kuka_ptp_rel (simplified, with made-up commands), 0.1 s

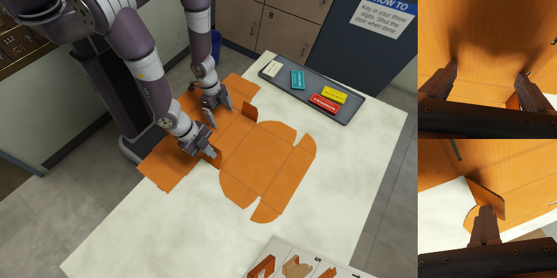R joints -3 72 23 74 -31 -22 40, 559 -119 864, 48 22 -85, 1 97 26, 0. L joints -22 72 29 73 27 -18 -6, 476 54 819, 38 0 -92, 1 100 0, 94. Torso joints 888. Base. Camera 758 -379 1519, -32 40 -86, 79 61 -1

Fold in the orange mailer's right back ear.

R: PTP_REL {A1 -0.99, A2 1.73, A3 -0.06, A4 -1.75, A5 1.29, A6 0.18, A7 -0.34}
